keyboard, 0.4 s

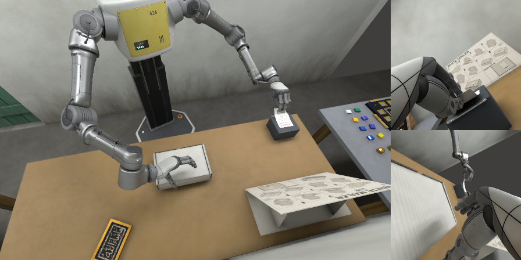R -55 763 279, 52 84 -13, 63 -27 72, 99, tips 9 -7 134, 25 108 136, 7 108 135, -11 109 131. L 456 769 645, 16 68 -71, -14 73 67, 0, tips 18 -44 132, 24 -57 134, 6 -58 134, -11 -54 130. Base. Camera 877, 0 83 55, 100 0 0

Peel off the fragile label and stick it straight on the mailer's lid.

L> d2 r61 s6 thumb -1 0 0 index 0 1 0 middle 0 2 0 ring 0 -2 0
